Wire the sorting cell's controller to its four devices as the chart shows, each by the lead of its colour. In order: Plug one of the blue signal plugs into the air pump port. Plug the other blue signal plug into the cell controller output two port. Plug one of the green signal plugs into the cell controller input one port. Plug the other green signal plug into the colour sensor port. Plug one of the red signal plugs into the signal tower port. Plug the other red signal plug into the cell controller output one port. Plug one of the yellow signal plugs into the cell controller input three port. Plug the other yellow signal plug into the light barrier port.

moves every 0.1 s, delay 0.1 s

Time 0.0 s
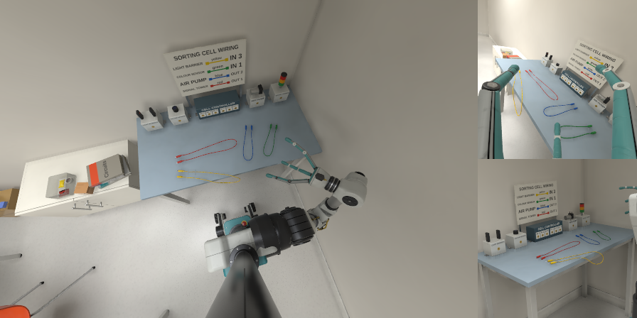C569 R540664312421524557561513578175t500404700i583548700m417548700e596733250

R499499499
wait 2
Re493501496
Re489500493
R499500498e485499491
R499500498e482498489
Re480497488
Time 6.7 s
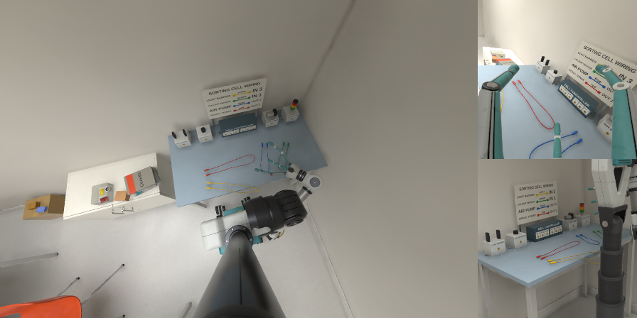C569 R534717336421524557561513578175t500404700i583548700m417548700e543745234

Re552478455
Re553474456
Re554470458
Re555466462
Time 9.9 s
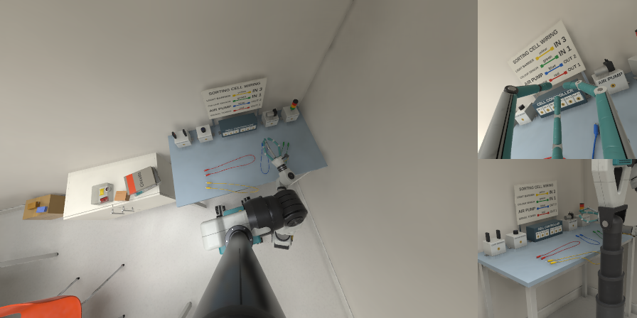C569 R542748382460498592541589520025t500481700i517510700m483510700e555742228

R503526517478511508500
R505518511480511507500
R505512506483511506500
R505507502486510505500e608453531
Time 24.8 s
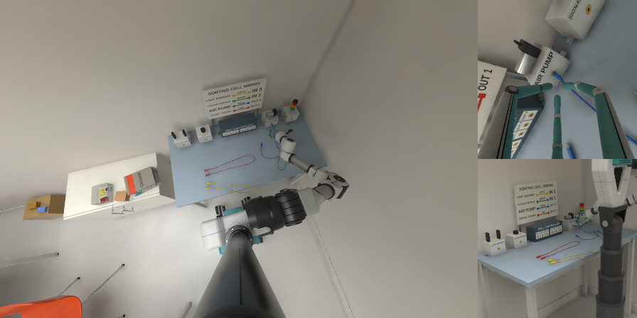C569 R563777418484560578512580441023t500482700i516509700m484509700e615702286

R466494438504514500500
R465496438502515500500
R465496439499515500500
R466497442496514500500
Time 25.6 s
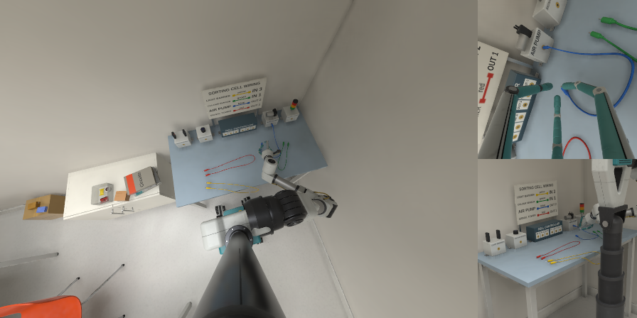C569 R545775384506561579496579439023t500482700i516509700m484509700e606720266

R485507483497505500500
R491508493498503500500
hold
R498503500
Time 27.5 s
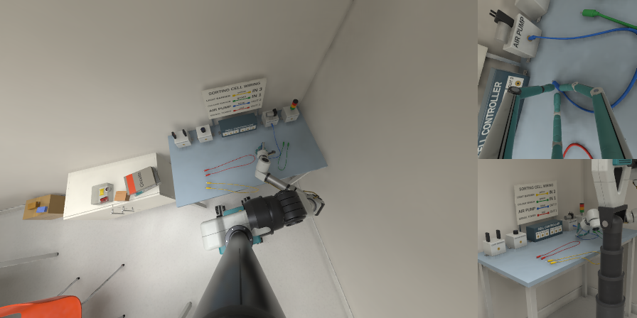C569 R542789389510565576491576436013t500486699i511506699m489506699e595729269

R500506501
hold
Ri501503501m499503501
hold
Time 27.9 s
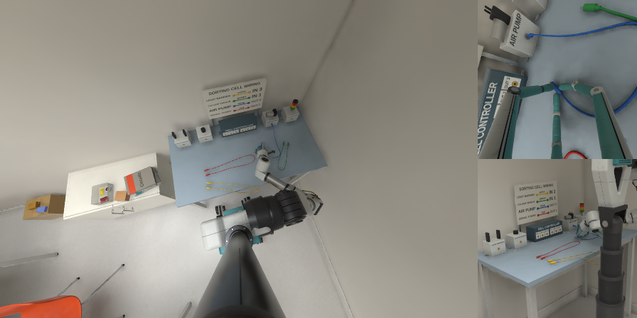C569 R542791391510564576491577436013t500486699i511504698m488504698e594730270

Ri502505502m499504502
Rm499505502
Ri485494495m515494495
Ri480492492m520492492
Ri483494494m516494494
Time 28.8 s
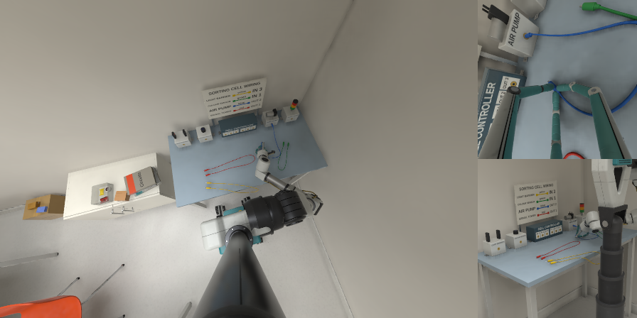C569 R542792391510564576491576436007t500485700i507501698m493501698e594730270

hold
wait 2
R499492499
R499484499
R496471501502498499500
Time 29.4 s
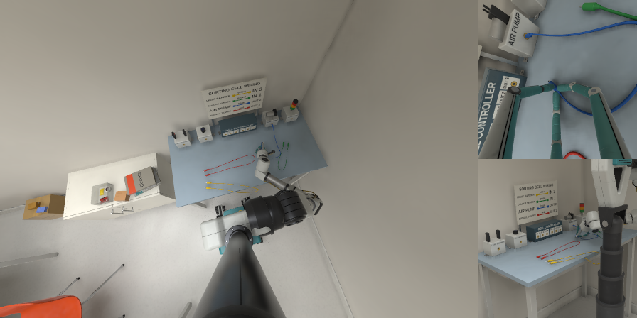C569 R542791391510565576491576436007t500486700i507502698m492502698e594730270

R492461502504495499500
R480458507507490499500i486499495
R470462512509485500500
R459475519508480500500
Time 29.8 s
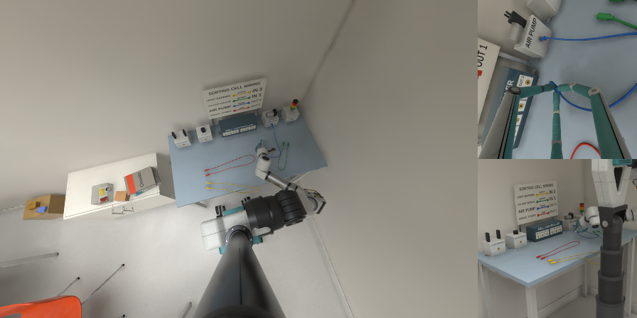C569 R539781392506561579495579439007t500486700i507502698m492502698e597728271

R454489526505478500500
R458502532500479500500
R465509536496481499500
R474513534495486499500
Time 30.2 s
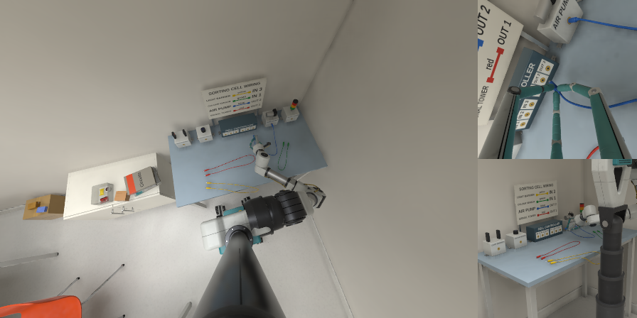C569 R525777401489558581508582443007t500486700i507502698m492502698e597726279

R482513530496491499500e490497530
R489512523498495500500e489501519
R493508516e491503511
R496505509
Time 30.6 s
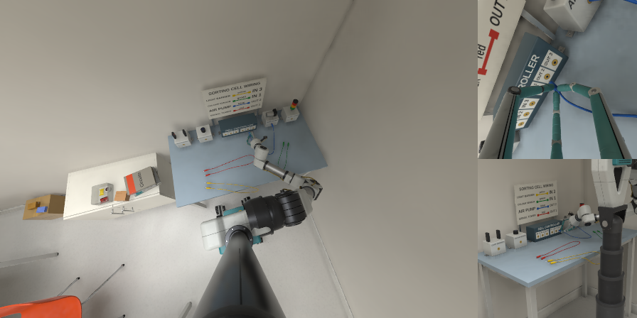C569 R519782410481561577515579441007t500486700i507502698m492502698e594725289

hold
hold
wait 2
R499499502499500500500
R499499505
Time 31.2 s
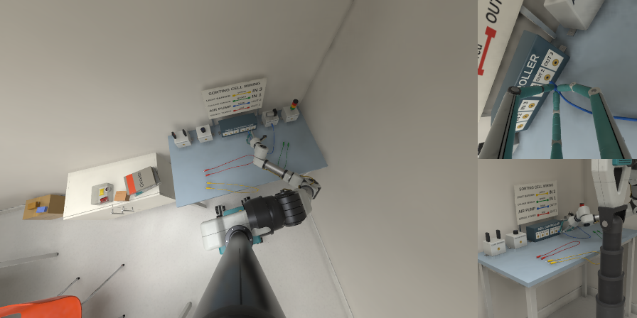C569 R518783411481561577515579441007t500486700i507502698m492502698e593725290

R499499507499501499500
R498499508
R497498509
R496497511
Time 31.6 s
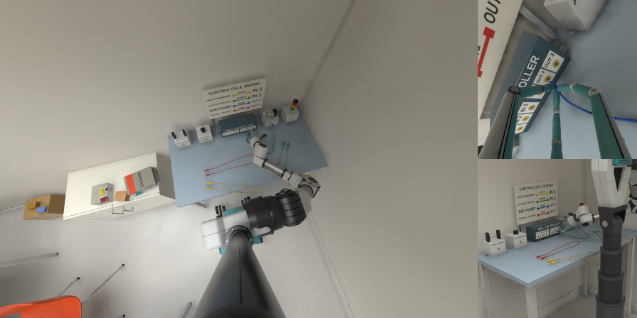C569 R518783413481562576515579440007t500486700i507502698m492502698e592725292

R496496511
R496495510
R497495508
R497495508
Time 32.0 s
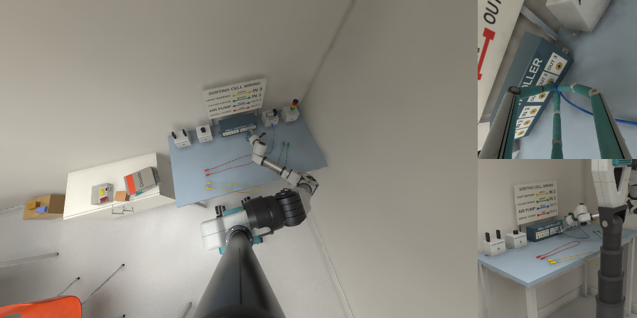C569 R517783417482562576515578440007t500486700i507504698m493504698e590725295

hold
hold
hold
hold
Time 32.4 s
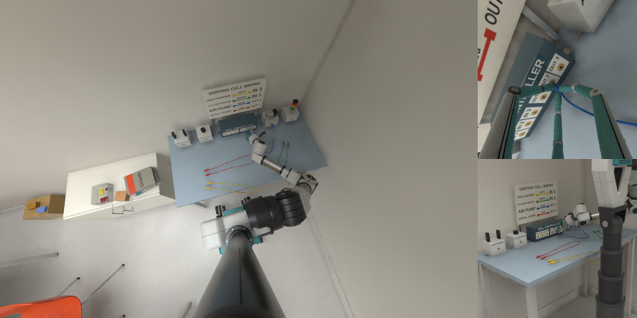C569 R517782418482563576515578439009t500486700i508506698m493506698e590725297

R498497505
R498497506
R498496507
R497496508i486493495m514493495
R497495510
R496495510
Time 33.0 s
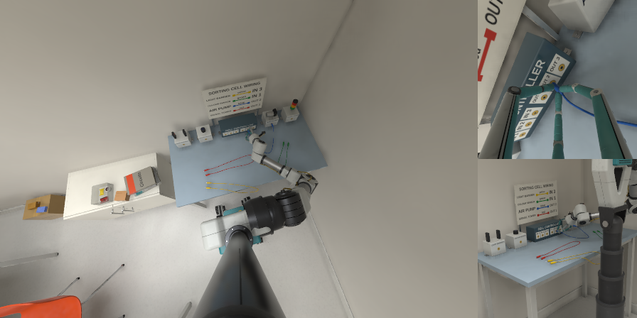C569 R517782419482563576515578439011t500486700i508508698m493508698e590725298

R497495510
hold
R499498503
R500502498
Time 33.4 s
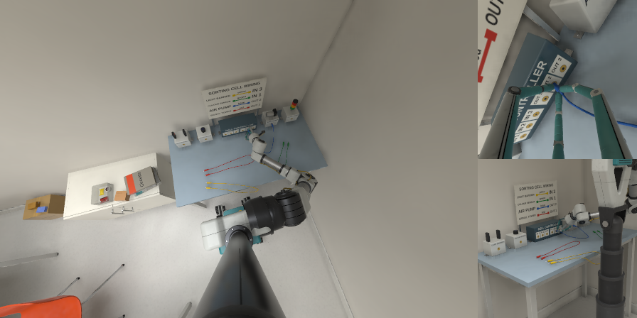C569 R516781420482563576515578439011t500486700i508508698m493508698e589724298

R501504495
R501504493
R501503494
hold
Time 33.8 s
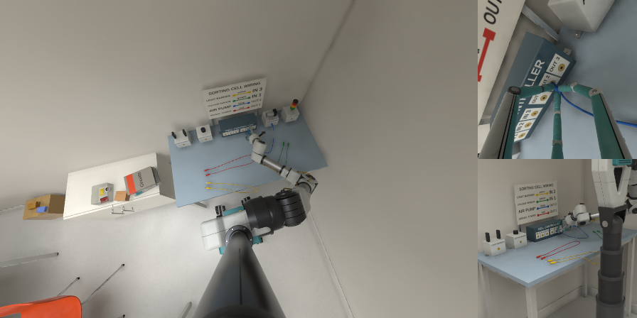C569 R517783418482562576515578440007t500486700i507503698m493503698e590725296

hold
hold
hold
Rt500497500i509509502m491509502
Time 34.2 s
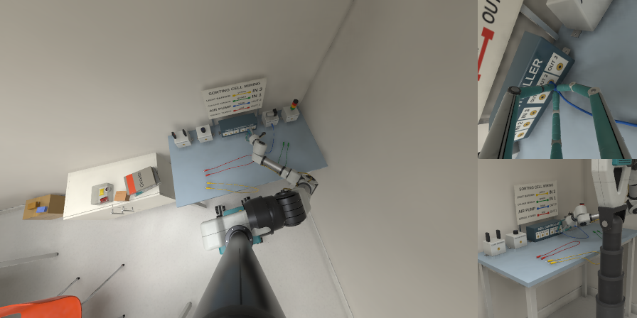C569 R517783417482562576515578440006t500486700i507501698m493501698e590725295

Rt500496500i511511502m489511502
Ri512512502m488512502
Ri505503501m496503501
Ri499498500m501498500
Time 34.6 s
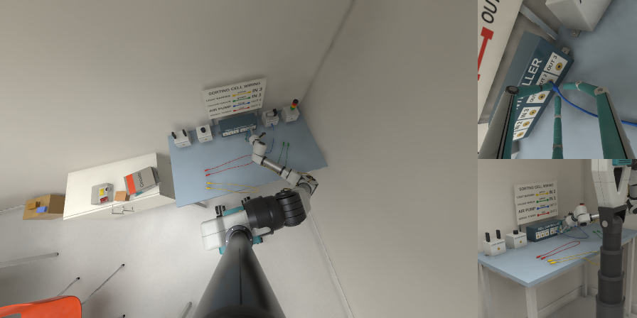C569 R517783417482562576515578440028t500482700i518512700m482512700e590725295

hold
hold
hold
R501493496
R504487491
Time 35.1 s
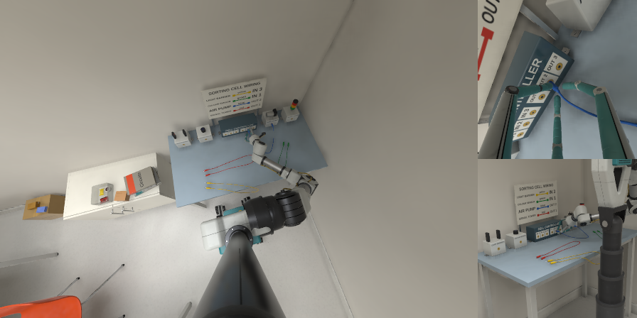C569 R517783417482562576515578440024t500482700i516509700m484510700e590725295

R512480483500501500500
R521477475501503501500e526488480
R534479468503506501500e531488468
R544484463504509501500e532489458
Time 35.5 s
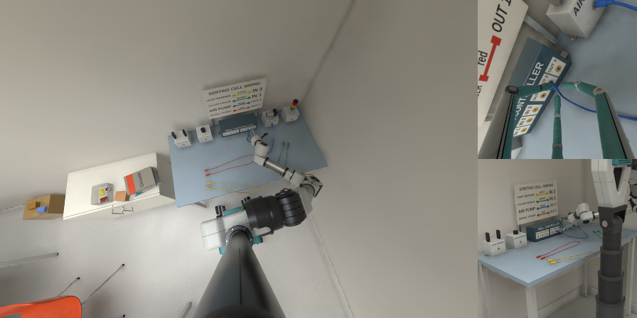C569 R521778412483562577514579440024t500482700i516509700m484509700e595723293

R552489461505512501500e531489453
R557494461505514501500e529489451
R559497462504515500500e526489451
R559498462503516500500
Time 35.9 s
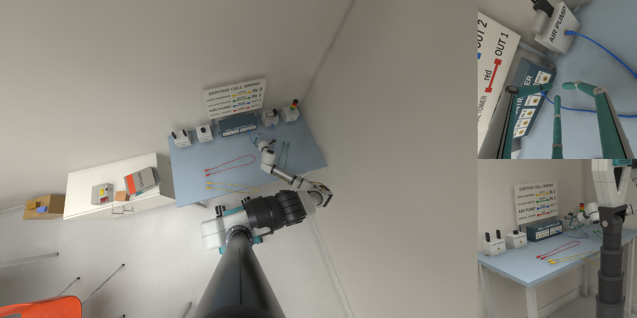C569 R537775401491558581505581442024t500482700i516509700m484509700e604720280

R559498463501516499500
R559498463499516499500
R559498464497516500500
R558498465496515500500
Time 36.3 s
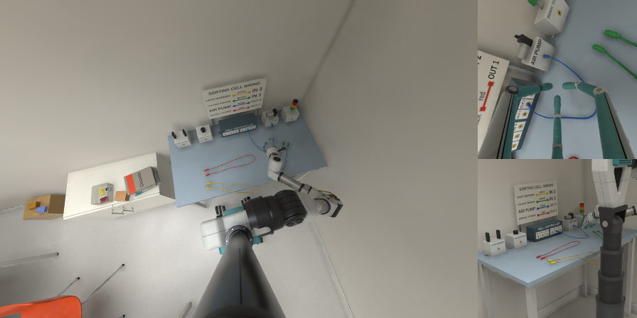C569 R559775389506558581495581442024t500482700i516509700m484509700e612713264

R554499469495514500500
R549501474495512500500e517475479
R541503481495510500500
R534506488496508500500
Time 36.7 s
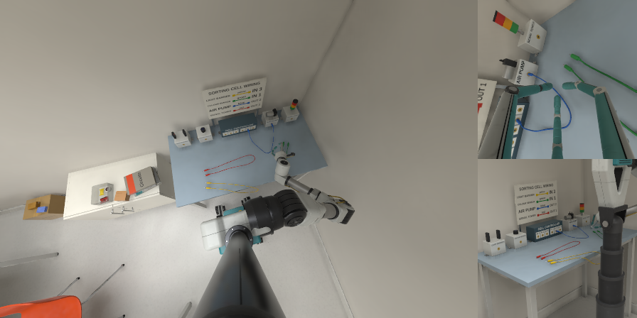C569 R573775381515562577487579439024t500482700i516509700m484509700e617707259

R524507495
R515507500498504500500
R507505502
hold
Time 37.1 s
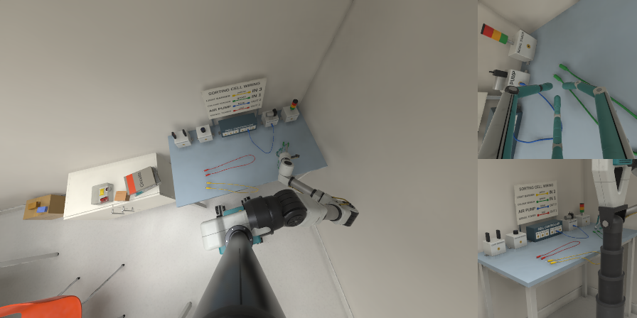C569 R581778379519564574484577438024t500482700i516509700m484509700e619704256

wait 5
R499499500
hold
hold
R499499500
hold
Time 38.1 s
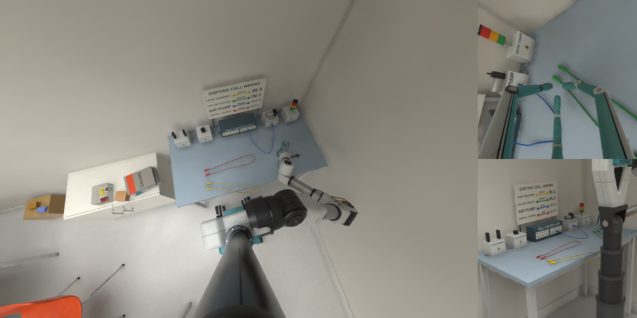C569 R582779379520565574483576438024t500482700i516509700m484509700e619704257

hold
R500502504500499500500t500501499i498499499m502499499
R502505510500498500500t500511497i486492495m514492495
R505511518500497500500t500502500i498499500m503498500
R507516525500495500500t500506498i492495497m509495497
R507520527500495500500t500518493i478488490m522488490
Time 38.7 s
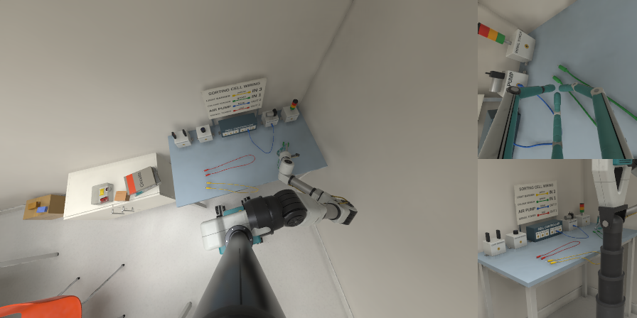C569 R583781383519565574484576437010t500487698i509505698m491505698e618705260

R506522526500495500500t500499501i503501501m497502501
R505522521
R503520516
R502515510
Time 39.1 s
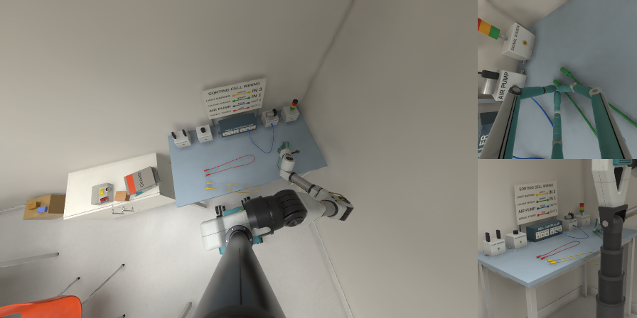C569 R584787390515565575487576437008t500489698i509505698m491505698e616707263

R501511505i501501501
hold
R499503500
Ri500503501m499503501
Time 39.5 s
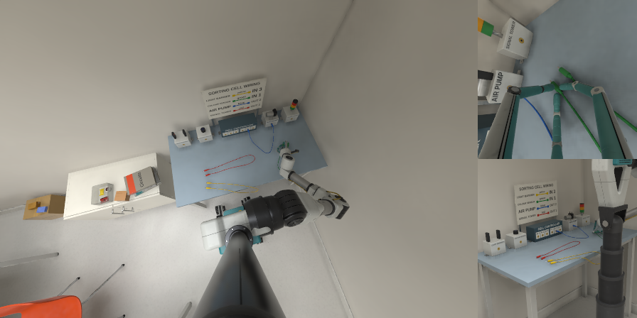C569 R585791392515564575487576437013t500486699i512505699m489505698e614710265

Ri500504501m499503502
Ri500505501m498504502
Rm498505502
Ri485494495m514494495
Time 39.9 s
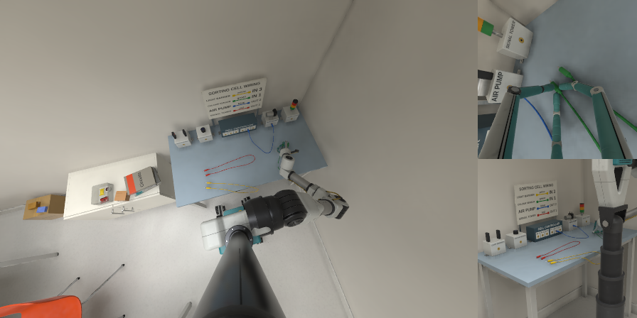C569 R585791393515564575487577437012t500486699i512504699m489504699e614710265

Ri479493492m520491492
Ri483494494m518493493
Ri485498495m516498494
Ri486500496m515500495
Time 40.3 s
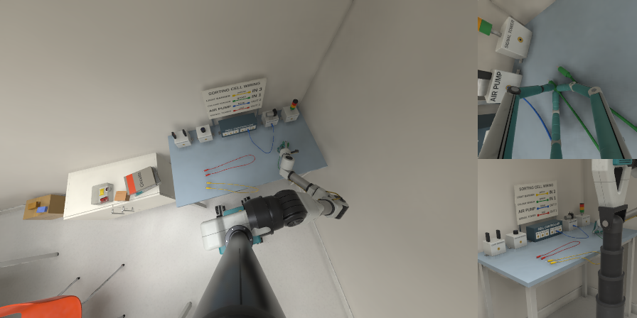C569 R585792392515565575487576437007t500485700i507500697m493500697e614711265

Ri487500496m515500496
Rm514500496
R500499499
hold
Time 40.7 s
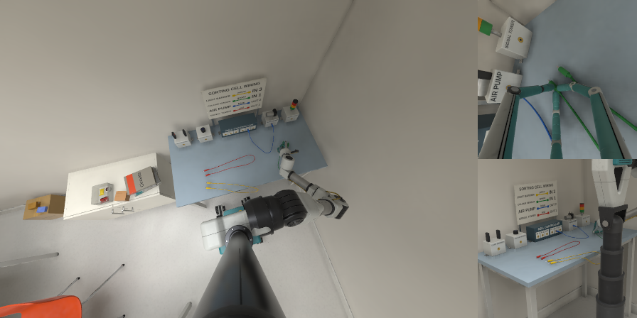C569 R585792393515565575487576437007t500486699i508501698m493501698e614711265

hold
hold
R499492499
R498483499
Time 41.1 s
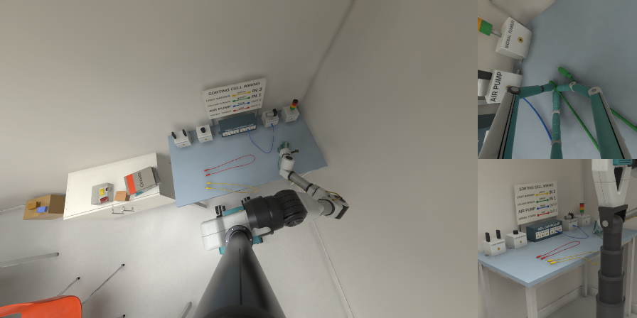C569 R585792392515565575487576437007t500486699i508501698m493501698e614710265

R493471499501499500500
R485462499502498500500
R469460497503497499500e507490504
R453463496503495499500e499502504
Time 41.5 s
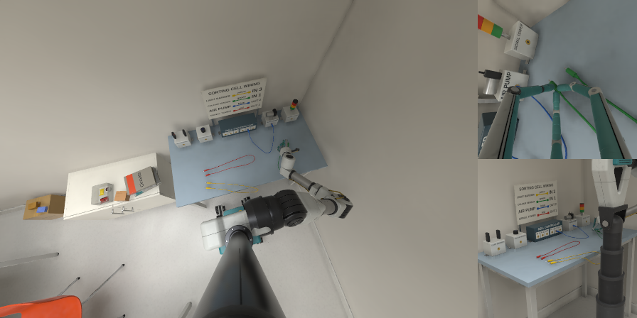C569 R583784392514564576488577437006t500486699i508502698m493502698e617707265

R440473495504494499500
R432483494505493499500
R428491494505492499500
R427496494505491500500
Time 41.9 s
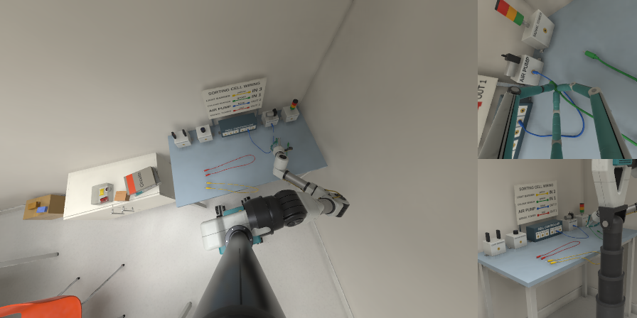C569 R565776391510561579492579440006t500486699i508502698m493502698e615709267

R426498495504491500500
R426499494504491500500
R426499494503491500500e466531506
R426499494503490500500e466529507
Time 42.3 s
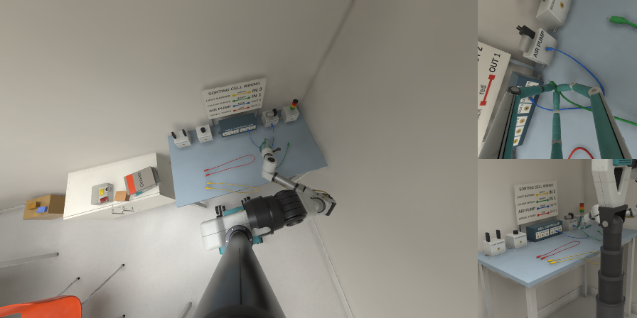C569 R543775390503557582498582443006t500486699i508502698m493502698e606720269

R426499495502490501500e465527510
R427499495501490501500e465525513
R427498495499490500500e464523516
R427498495498490500500
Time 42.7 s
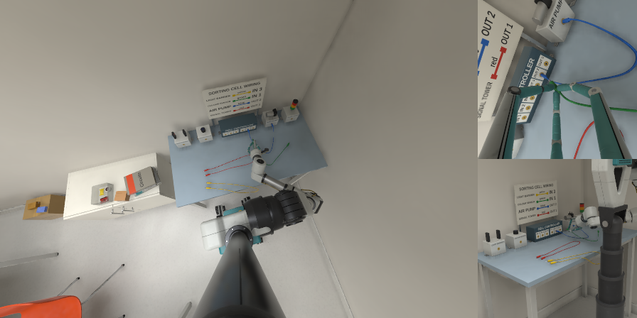C569 R518775389494556583504583444006t500486699i508502698m493502698e591731273

R426498495498491500500
R426498496497491500500
R427500499497491500500
R429502503497492500500
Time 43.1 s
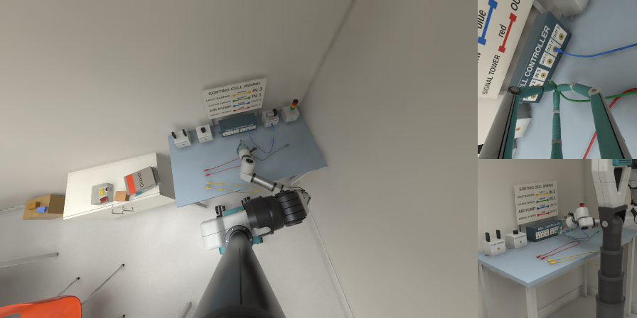C569 R495775389487558580510581443006t500486699i508502698m493502698e578738279

R437507510497493499500
R446511517497494499500
R460513522498495500500
R472514523
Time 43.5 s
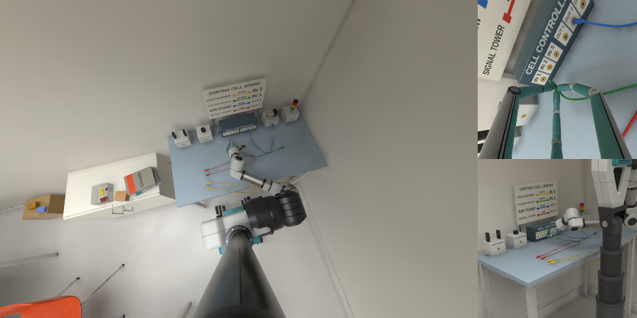C569 R478779393482561578514580441006t500486699i508502698m493502698e566741288

R483512520499498500500
R490509515
R495505510
R498502505e496500500
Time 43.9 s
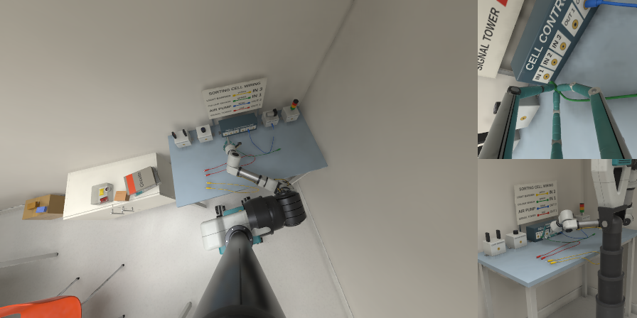C569 R474782398481561577515579441006t500486699i508502698m493502698e562740291

Re498501498
hold
hold
hold
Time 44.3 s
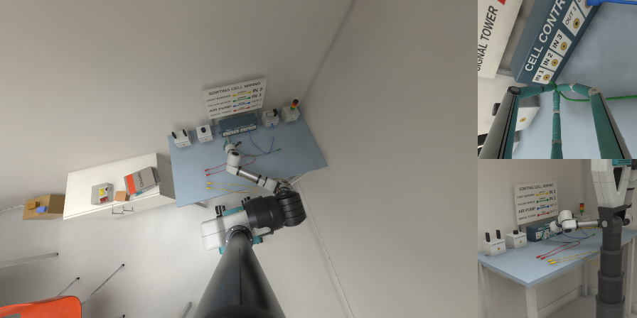C569 R473783399480561577515579441006t500486699i508502698m493502698e561741291

R498499501499500500500
R497498504498500499500
R496498506
R497499507498500499500
R496498509
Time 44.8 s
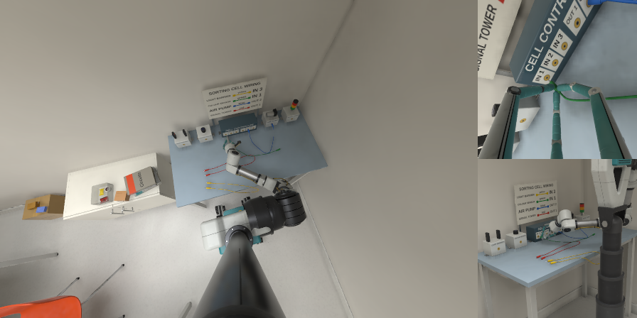C569 R473783401481563576516578439006t500486699i508502698m493502698e559740293

R496497511
R496497511
R497497510
R497496509
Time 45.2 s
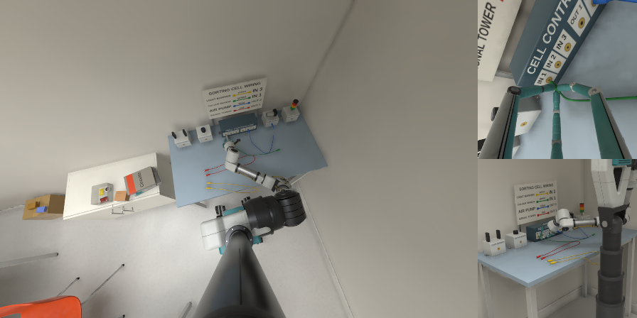C569 R472783403481563575516577439007t500486699i508502698m493502698e558740295

R497496509
R497496509
R498496507
R498496506
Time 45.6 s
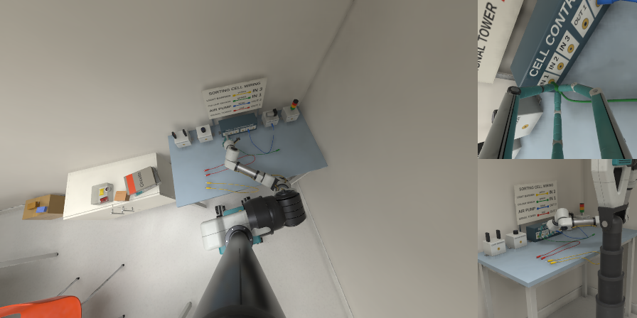C569 R472782406481564575516577438008t500486699i508505698m493505698e557739297

hold
hold
hold
R498498505
R498498506
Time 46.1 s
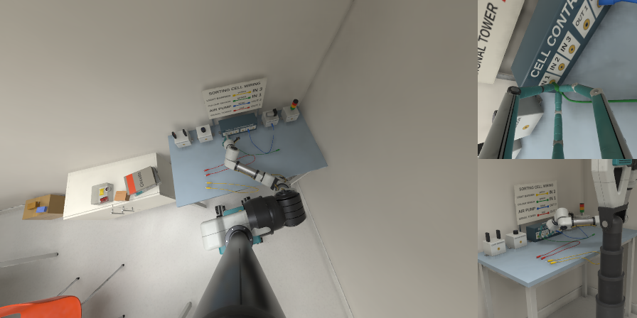C569 R471782406481564574516577438009t500486699i508506698m493506698e557739298

R498497508
R497496509i486493495m513493495
R497495510
R497495511
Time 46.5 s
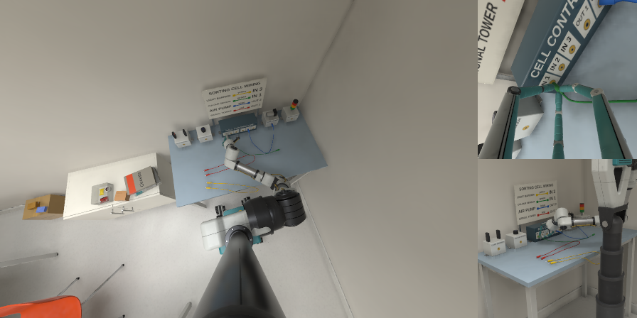C569 R471782407481564574516577438011t500486699i508508698m493508698e556739299

R497496509
hold
R499500503
R500503498
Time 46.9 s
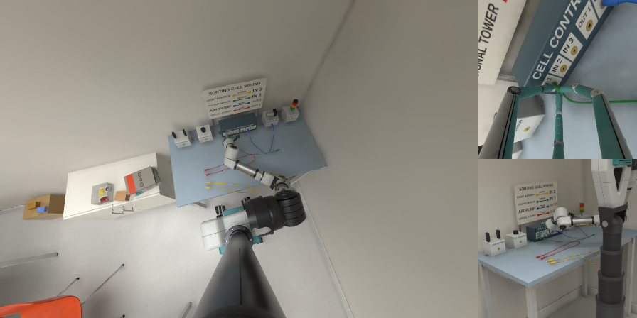C569 R471781408481564574516577438011t500486699i508508698m493509698e556739300

R501505494
R501505493
R500503494
R500502495
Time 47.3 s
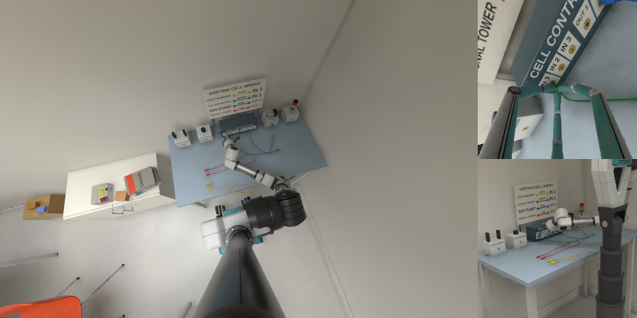C569 R471783407481564575516577438007t500486699i508503698m493503698e557739298

hold
hold
hold
Rt500499500i506508502m493507502
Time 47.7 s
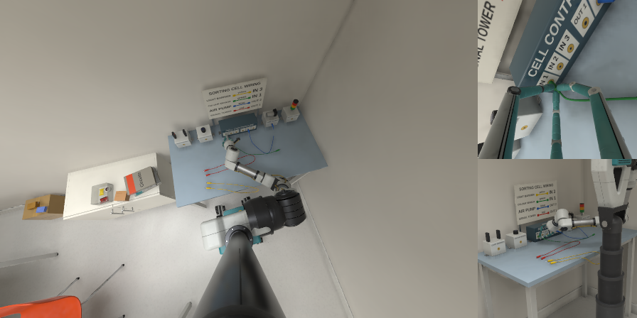C569 R472783406481563575516577439006t500486699i508500698m493501698e557739297

Rt500496500i510511502m489511502
Ri511512502m488512502
Ri506504501m494504501
Ri500499500m500499500
